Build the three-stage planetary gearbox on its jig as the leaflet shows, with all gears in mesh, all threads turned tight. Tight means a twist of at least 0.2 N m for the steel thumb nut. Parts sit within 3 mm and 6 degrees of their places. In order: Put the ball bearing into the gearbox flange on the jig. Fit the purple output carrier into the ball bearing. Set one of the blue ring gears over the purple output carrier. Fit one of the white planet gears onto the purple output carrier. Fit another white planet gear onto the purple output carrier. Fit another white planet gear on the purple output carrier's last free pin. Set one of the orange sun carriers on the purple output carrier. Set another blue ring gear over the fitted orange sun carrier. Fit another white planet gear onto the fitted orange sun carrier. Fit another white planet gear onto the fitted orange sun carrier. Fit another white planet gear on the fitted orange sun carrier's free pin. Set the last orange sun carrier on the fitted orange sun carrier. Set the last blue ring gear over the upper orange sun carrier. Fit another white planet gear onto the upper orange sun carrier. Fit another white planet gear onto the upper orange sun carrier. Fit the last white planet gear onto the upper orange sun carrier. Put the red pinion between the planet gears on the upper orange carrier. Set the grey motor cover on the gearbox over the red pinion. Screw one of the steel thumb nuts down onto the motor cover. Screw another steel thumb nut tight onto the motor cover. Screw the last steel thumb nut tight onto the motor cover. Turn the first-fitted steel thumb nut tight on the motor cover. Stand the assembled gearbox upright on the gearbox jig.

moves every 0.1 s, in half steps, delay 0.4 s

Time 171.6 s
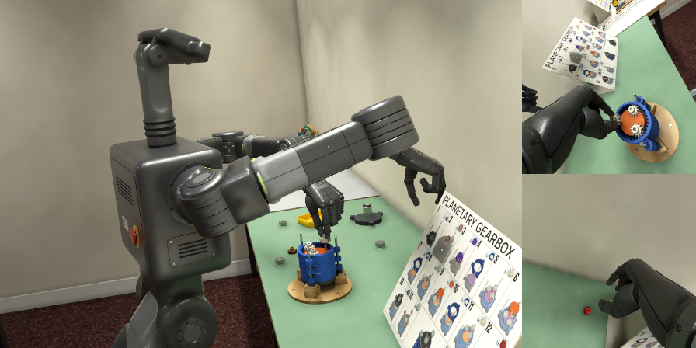C515 R588608560500600500598500480020t515523624i515572626m507544574r490540566l478539559e551547487 L527622564505600497453505588002t516467625i516443627m507455565r489458558l478459552e468579649

hold
L499500499
L499504499497498500500
L499508499
L497510500
L497510500
L496510499
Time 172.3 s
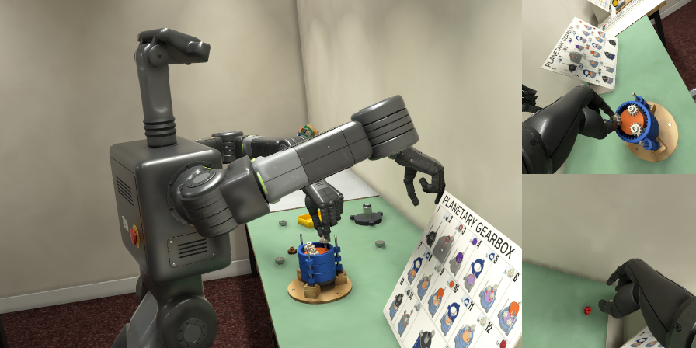C515 R588608560500600500598500480020t515523624i515572626m507544574r490540566l478539559e551547487 L527622564505600497453505588002t516467625i516443627m507455565r489458558l478459552e468579649

L496510499
L496512499
L499512499t500492498i501509497
L499510499
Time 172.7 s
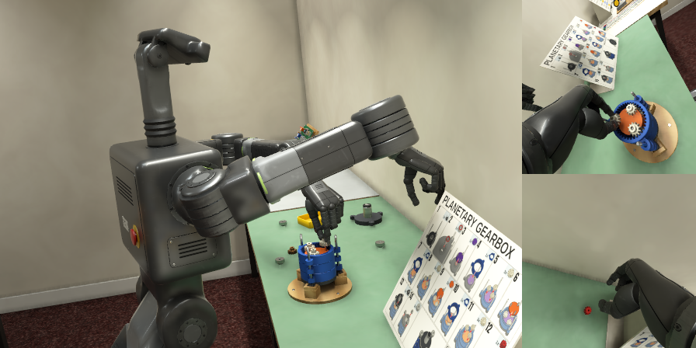C515 R588608560500600500598500480020t515523624i515572626m507544574r490540566l478539559e551547487 L526624564505600496452506588002t516467625i516443627m507455565r489458558l478459552e467580649

hold
hold
hold
R499496499t500495500i500504499 Lt500496499i501504499
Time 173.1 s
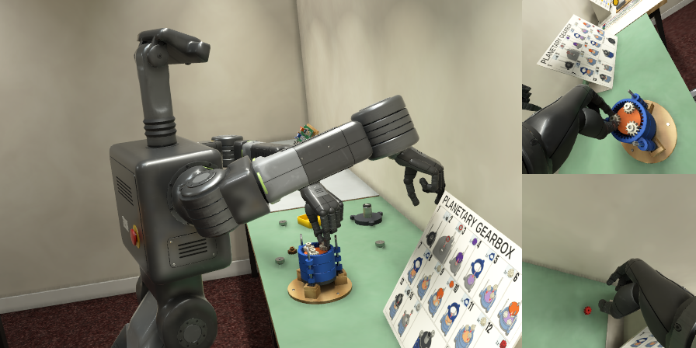C515 R588608560500600500598500480020t515523624i515572626m507544574r490540566l478539559e551547487 L526627564505600496452506588002t516467625i516443626m507455565r489458558l478459552e467582649

Rt500493500i500506499 Lt501500500i500500501
Lt500501500i500499500
R499500499i500503500 Lt500502500i500499500
R497514494500502500500 Lt500502500i500498499
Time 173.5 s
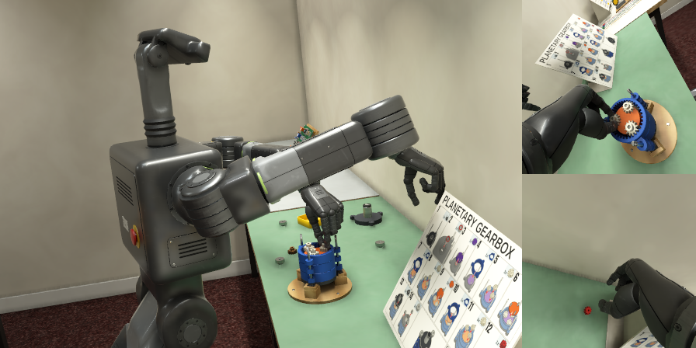C515 R588608560500600500598500480020t515523624i515572626m507544574r490540566l478539559e551547487 L526628564505600496452506588003t515467625i516444626m507455565r489458558l478459552e467582649

R494532489500506500500 L499496499t500503500i499497500
R490554479500510500500 L499486499500498500500t500508499i499490499m500500502r500501502l500501502
R487572473500514500500 L500474503t500510499i499487499r501503503l501502503
R485588469499518499500 L505458515500490500500t500507499m500502505r500501506l500501502
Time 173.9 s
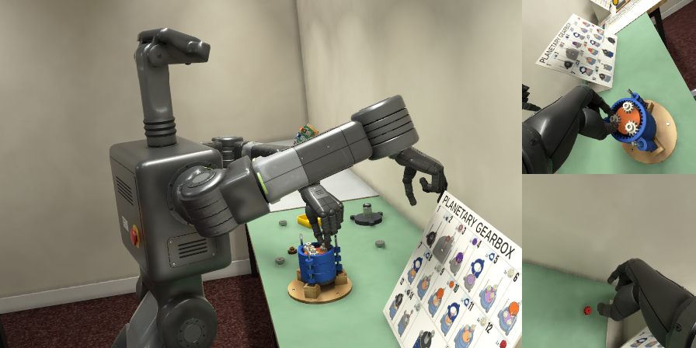C515 R588608560500600500598500480030t515516624i515577625m507544575r490540566l478539559e551547487 L526628564505600496452506588005t515469625i516442627m507455565r489458558l478459552e467582649

R484598468499520499500 L513450535500482500500t500502500i500495500m500501504l501502503
R485598469500520497500 L525460566501470501500l501501503
R488592475500518497500 L537478591501460501500m500500502r500500502
R491576483499514499500 L542498604502454504500m500500502r500500502l500500502e459486522
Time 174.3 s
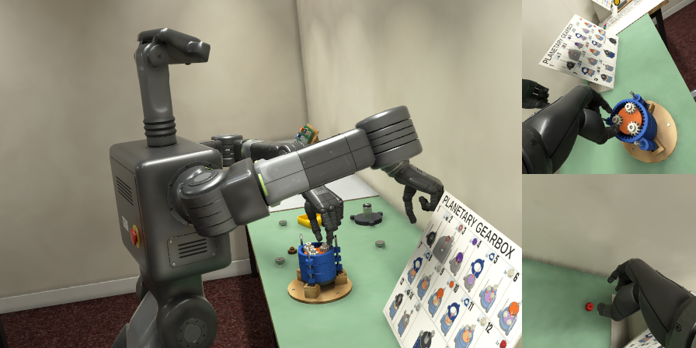C515 R586620556500600500596500472030t515516624i515578625m507544575r490540566l478539559e552552486 L526625564505600496451506587019t515477624i515432625m507455567r490460560l478460554e467581650

R494556492499510499500 L540512605502450504500m500500502
R496532496 L540520602502448504500m500500502l500500501
R497516497 L540524600502448504500m500500502l500499501
R499504499 L540526600502450504500
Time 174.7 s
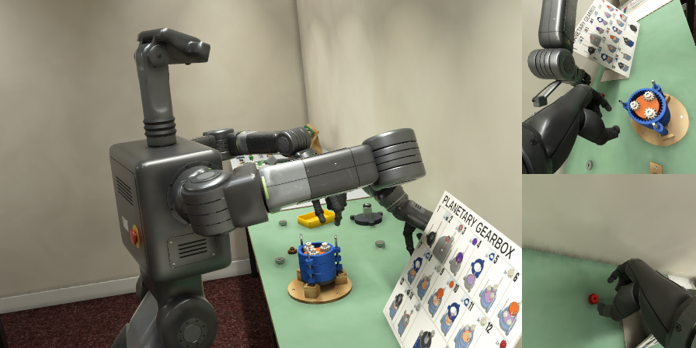C515 R584640551502600499591498459030t515516624i515578625m507544575r490540566l478539559e554562487 L533618579505600498432505574020t515478624i515429626m507456571r490460565l479461557e462577653

L540530600501452501500
L536530590501460501500
L530530573501470501500
L518530545501480501500e501506499
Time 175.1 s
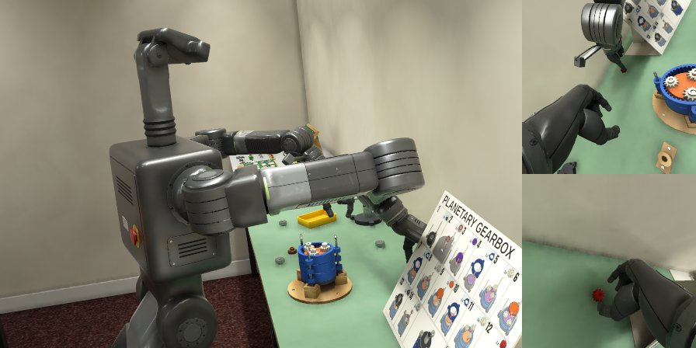C515 R583646550502600499590497457030t515516624i515578625m507544575r490540566l478539559e554567489 L541623600502600499411502545020t515478624i515429626m507457573r490459566l478461559e455577656

L507528518500488500500
L501516501
hold
hold
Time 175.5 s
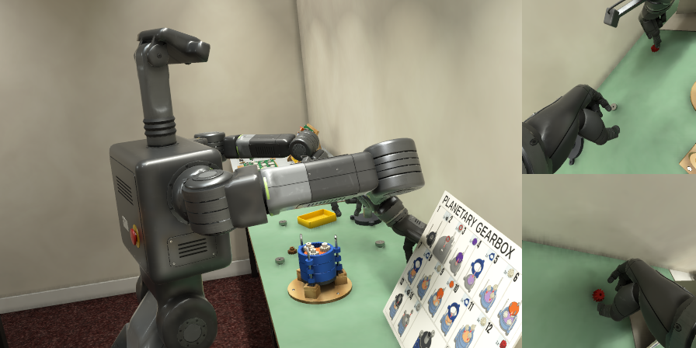C515 R584646550502600499590497457030t515516624i515578625m507544575r490540566l478539559e554567489 L548629617500600500402500521020t515478624i515429626m507456574r490459566l478461559e454579657

hold
hold
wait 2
L500496497
hold
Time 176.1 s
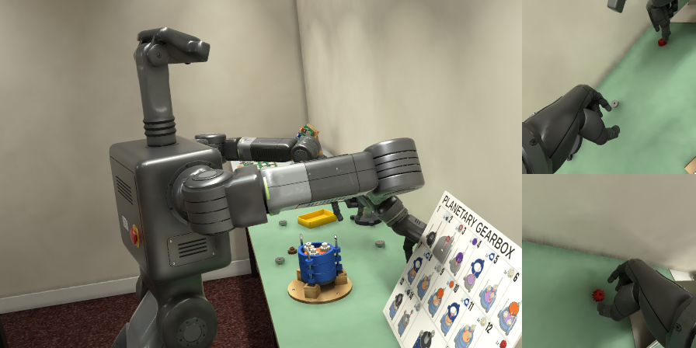C515 R584646550502600499590497457030t515516624i515578625m507544575r490540566l478539559e554567489 L549633618500600500401500517020t515478624i515429626m507456574r490459566l478461559e454580656

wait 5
R499512499t500506500i500496500
R497526497
R497530497i500496500
R499522499t500504500i500496500
R499512499t500504500i500496500
R499506499i500496500
Rt500504500i500496500
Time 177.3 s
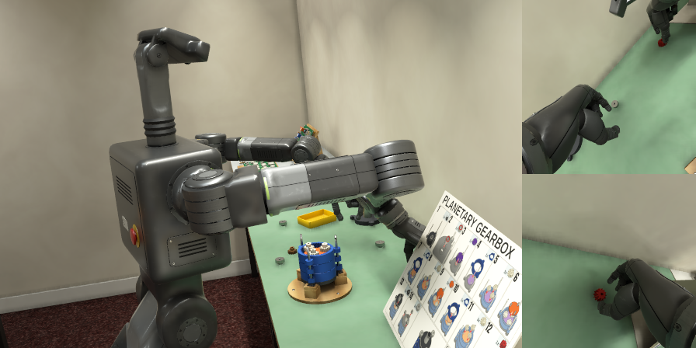C515 R583649550502600499590497457025t515520624i515575625m507544575r490540566l478539559e554568490 L549632618500600500401500517020t515478624i515429626m507456574r490459566l478461559e454580656

Rt500504500i500496500
Rt500504500i500496500
Rt500504500i500496500
Rt500504500i500496500
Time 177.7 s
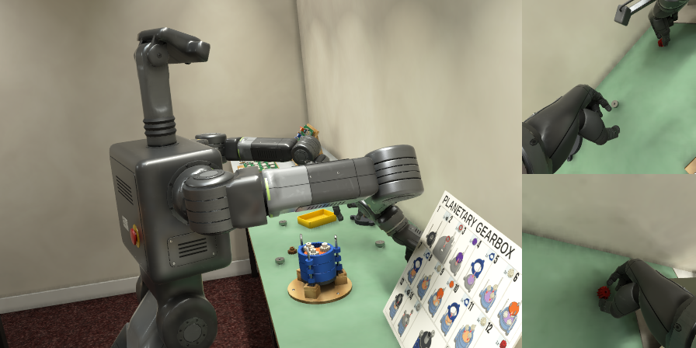C515 R583652550502600499590497457018t515524624i515570625m507544575r490540566l478539559e554570491 L549633618500600500401500517020t515478624i515429626m507456574r490459566l478461559e454580656

Rt500503499i500497499m500500499r500501499
R499494499t501505498i501495498m500500497r500500497l501500498
R499490499
R499484499t501507499i501494499m500500497r500500497l501500497
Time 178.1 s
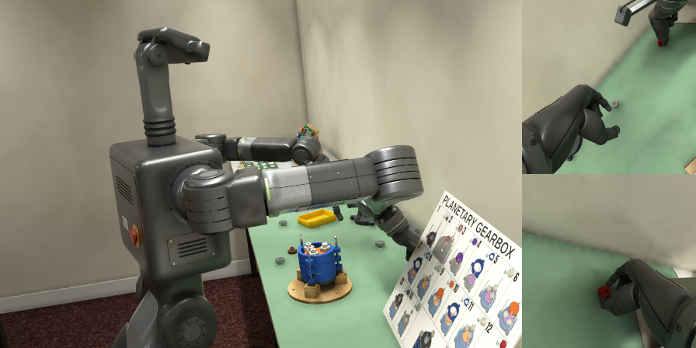C515 R583653550502600499590497457013t515528624i515567625m507544575r490540566l478539559e554570491 L549633618500600500401500517020t515478624i515429626m507456574r490459566l478461559e454580656

R500480497t500507499m500500497r500500497
Rt500506499m500500497r500500497l500500498
R499492499
Rm500500497r500501498l500501498
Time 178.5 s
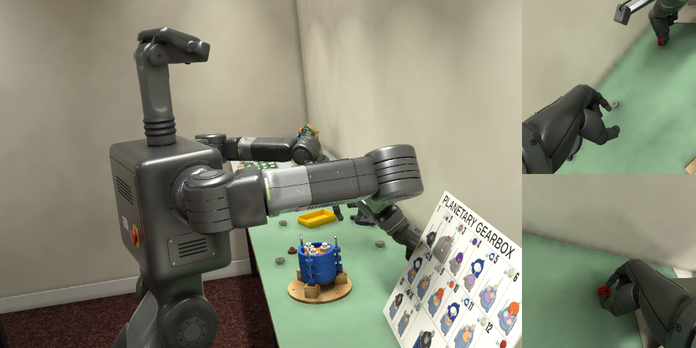C515 R583652550502600499590497457011t515529624i515566625m507544572r490540564l479539557e554570491 L549633618500600500401500517020t515478624i515429626m507456574r490459566l478461559e454580656

hold
hold
Lt500501500i500498500m499500501
Rr500501499 Lt499508502i501490502m499499511
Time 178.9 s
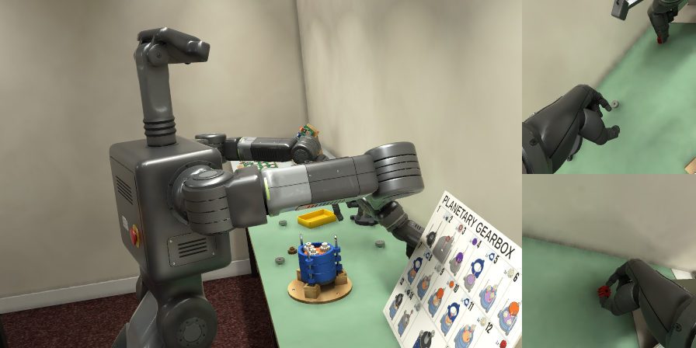C515 R583649550502600499590497457011t515529624i515566625m507544569r490540561l479540555e554569490 L549633618500600500401500517020t515478624i515429626m507456574r490459566l478461559e454580656

Lt499520501i503479501m498488533
Lt500529500i505475500m499459548
Lt500527497i505478497m500445539
Li506485497m502450518
Lt500507498m502472502
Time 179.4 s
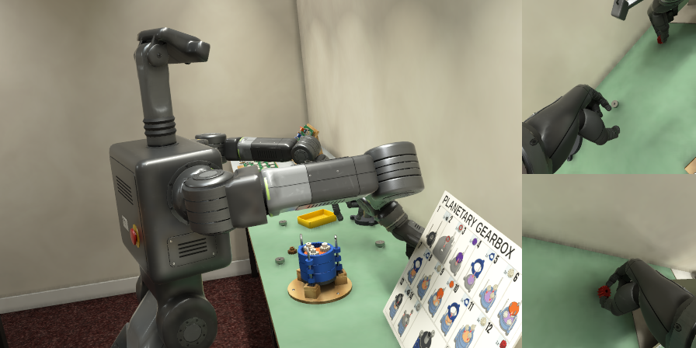C515 R583649550502600499590497457011t515529624i515566625m507544567r490541560l479541554e554568490 L549633618500600500401500517023t515479625i515426626m506457576r490459566l478461559e454580656

Lm501488499
hold
Lt500495501i500503501m500502500
R487492496 L502498510500496500500t500489501i500510501m500508500
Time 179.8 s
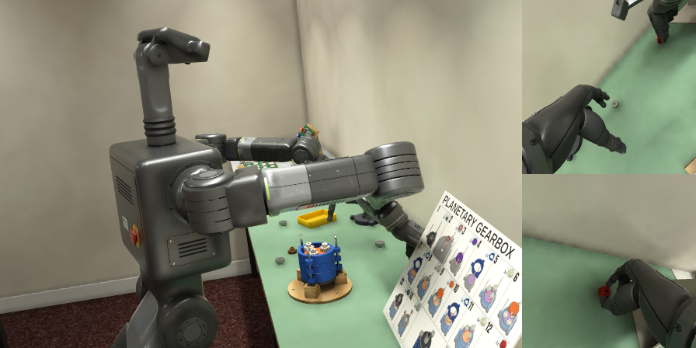C515 R583649550502600499590497457011t515529624i515566625m507544567r490541559l479541554e554569490 L549633618500600500401500517094t515510624i521398625m505405626r490459566l478461559e454580656

R473484493500498500500 L510498527500492500500t500484501i500515501m500513500
R452472490 L518496551501484499500t500486500i500513500m500512500
R432462487500498500500 L527496567501474499500t500487500i500511500m500512500
R413452483500496500500 L533496584500464500500t500488500i500512500m500512500
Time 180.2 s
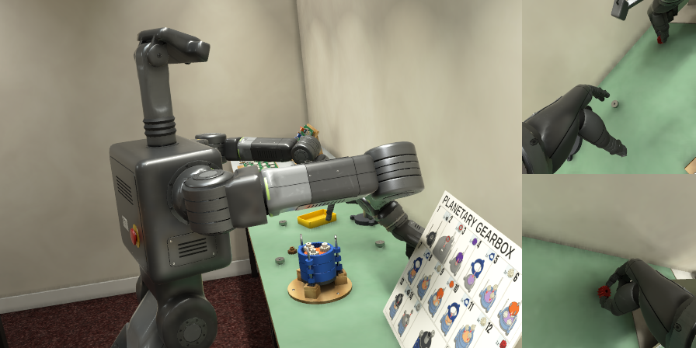C515 R583649550502600499590497457011t515529624i515566625m507544567r490541559l479541554e554569490 L549633618500600500401500517096t515511623i524395624m506394625r490459566l478461559e454580656

R403446482500496500500e497462494 L536496593500456500500t500492500i500510500m500512500
R398440488500494500500 L537494597500448500500t500495500i500505500m500505500e527492490
R394438498500494500500 L537494597501446499500i500502500m500505500e532492487
R396438511500494500500e485450541 L537496597503446500500t500497500i500502500m500501500e541494481
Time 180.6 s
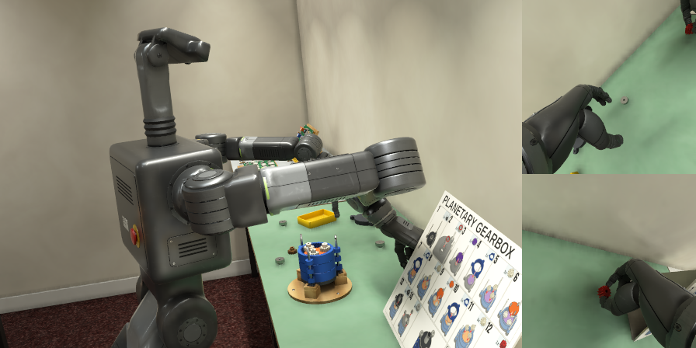C515 R575645549502600499591497458011t515529624i515566625m507544567r490541559l479541554e554565488 L553632627500600500400500507068t515493624i524412625m506409625r490459566l478461559e454580656

R396440522499494501500e473424566 L539502598503446500500t500501500i500501500e549498475
R400440535499494501500e462410577 L539508595501450499500t500499500i500501500m500501500
R403442543499494501500e449412584 L534516591501456499500t500501500
R406450549e451440583 L527526570501468499500
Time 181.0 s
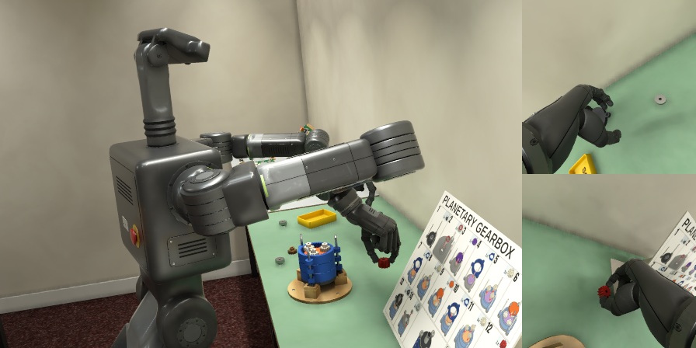C515 R555633547503600500592497461011t515529624i515566625m507544567r490541559l479541554e553558488 L561632647500600499404500473050t515485624i524421625m506419625r490459566l478461559e459579654

R411460553500496500500 L519534546503478500500
R430486541 L510532521503488500500
R452512526 L504518507
R476524510
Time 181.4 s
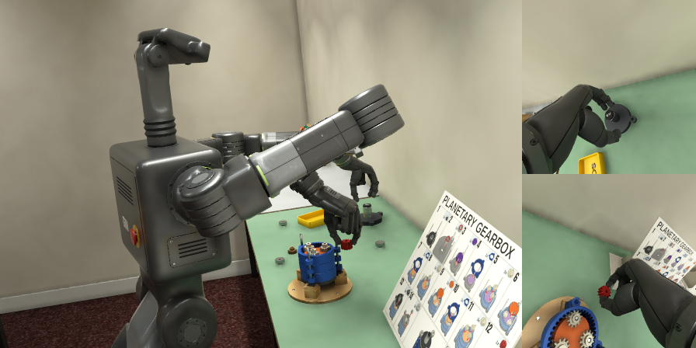C515 R535622553503600499594497465011t515529624i515566625m507544567r490541559l479541554e547542502 L568634666500600499418500442048t515485624i524422625m506421625r490459566l478461559e469579648

R490518502
R499508499
R500502497501498501500 L498498496
hold
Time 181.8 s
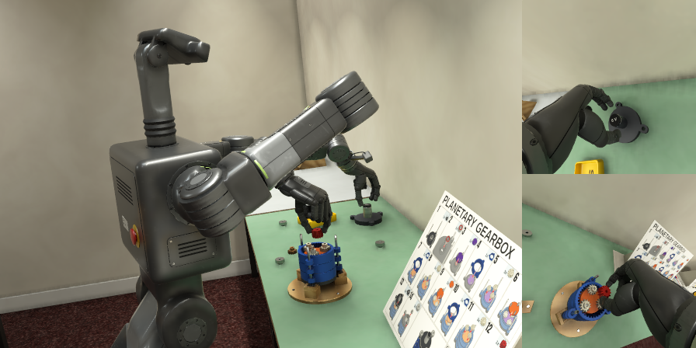C515 R521619562504600499594496467011t515529624i515566625m507544567r490541559l479541554e539539517 L571640673500600500425500434048t515485624i524422625m506421625r490459566l478461559e475582644

hold
hold
hold
hold
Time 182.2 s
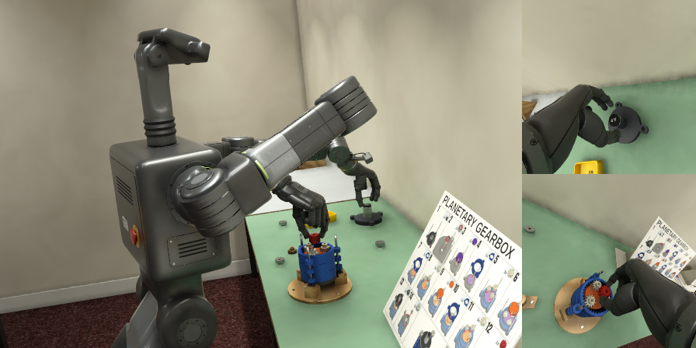C515 R520621563503600499594497467011t515529624i515566625m507544567r490541559l479541554e539541518 L571640673500600500425500434048t515485624i524422625m506421625r490459566l478461559e475582644

hold
R501498496
hold
hold
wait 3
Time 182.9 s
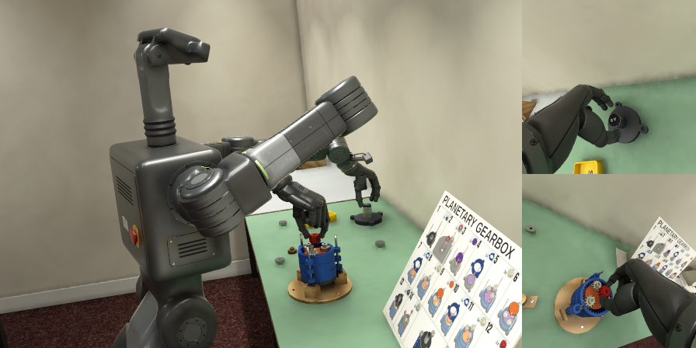C515 R520621563503600500595497468011t515529624i515566625m507544567r490541559l479541554e540541518 L571641673500600500425500434048t515485624i524422625m506421625r490459566l478461559e475582644

hold
R497502497500502500500
R497506497
R497512497
R499514499
R499514499
R500512497
R498510496
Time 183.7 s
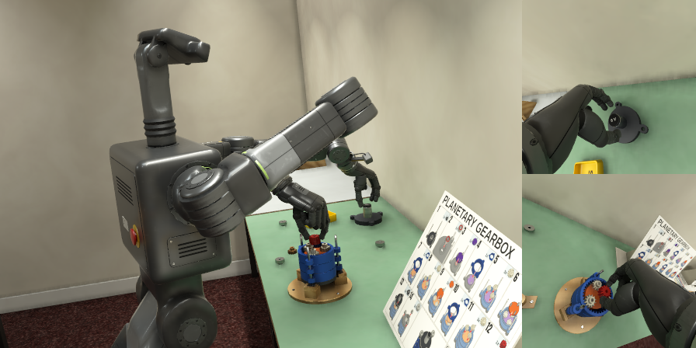C515 R520622563503600499594497467011t515529624i515566625m507544567r490541559l479541554e540541518 L571641673500600500425500434048t515485624i524422625m506421625r490459566l478461559e475582644

R498510496
hold
hold
hold
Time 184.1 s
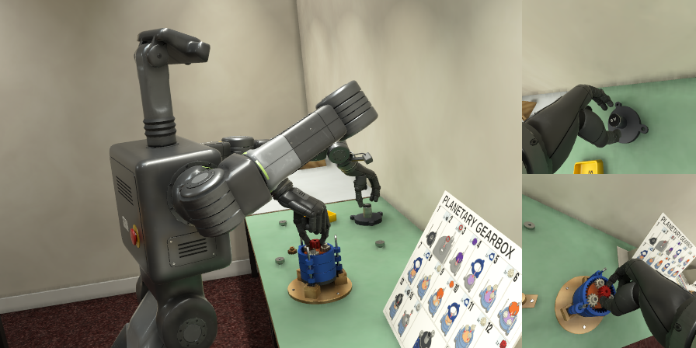C515 R520626563503600499594497467011t515529624i515566625m507544567r490541559l479541554e540543519 L571641673500600500425500434048t515485624i524422625m506421625r490459566l478461559e475582644

R499496499t500504499i500495499 L496510499t500497500i500503500m500503500
Rt500501500i500498500 L496524499t500495500i500505500m500505500
Rt500499500i500501500 L496530499i500505500
Rt500499500i500501500 L499520499t500496500i500505500m500505500
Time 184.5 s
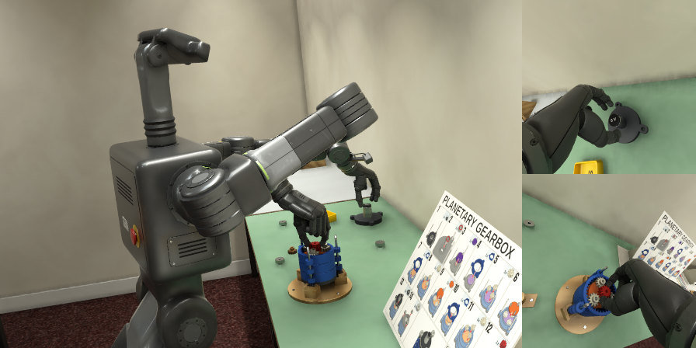C515 R520627563503600499594497467011t515529624i515566625m507544567r490541559l479541554e540544520 L571641673500600500425500434048t515485624i524422625m506421625r490459566l478461559e475582644

Rt500498500i500502500 L499512499t500496500i500505500m500505500
R500496497t500498500i500503500 L498504496500500500500t500496500i500505500m500505500
R500486497t500494500i500505500m500500501r500500501l500500501 L498500496t500496500i500505500m500505500
R501474496i500503500m500500504r500500502l500499502 Lt500496500i500505500m500505500
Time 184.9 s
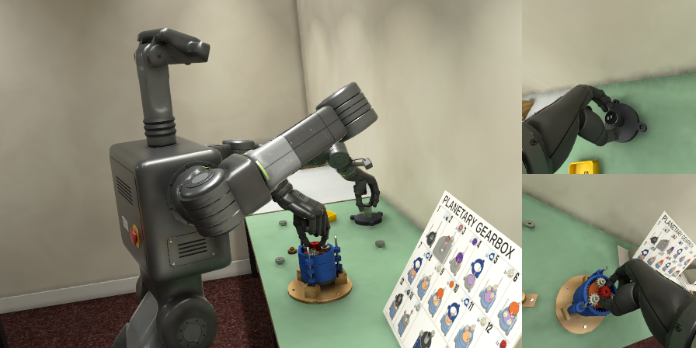C515 R520627563503600499594497467013t515528625i515567626m507544567r490541559l479541554e540544520 L571645673500600500425500434039t515481624i524427625m506426625r490459566l478461559e475584643

R510456487i500502500m500500505l500498503 Lt500496500i500505500m500505500
R521442476m499500505r500500502l501498503 Lt500496500i500506500m500505500
R537426458501500501500m499500504r500500502 Lt500496500i500501500m500505500
R554416444l500500502e515446398 Lt500499500i500502500m500501500
